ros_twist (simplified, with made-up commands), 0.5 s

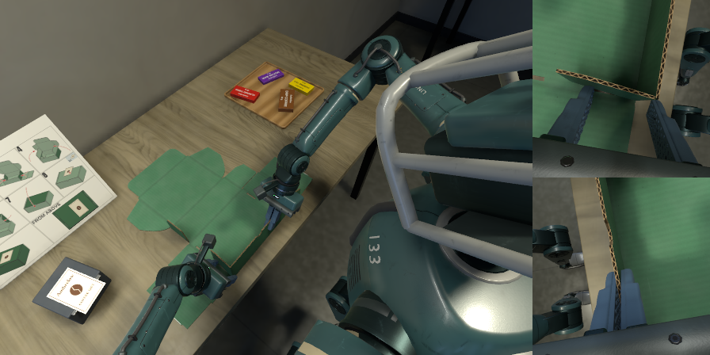R 382 -36 62, -1 46 -89, 100 3 0, 3. L 397 137 42, 1 -50 -87, -100 -1 -1, 56. Base. Camera 116 281 863, 38 -44 -81, -78 -63 -2

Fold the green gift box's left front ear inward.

right_twist: {linear: {x: 0.000, y: 0.000, z: 0.000}, angular: {x: 0.00, y: 0.00, z: 0.00}}
right_gripper: {position: 0.001}
left_twist: {linear: {x: -0.007, y: -0.073, z: 0.000}, angular: {x: 0.00, y: -0.01, z: 0.00}}
left_gripper: {position: 0.025}
cmd_vel: {linear: {x: 0.000, y: 0.000}, angular: {z: 0.000}}
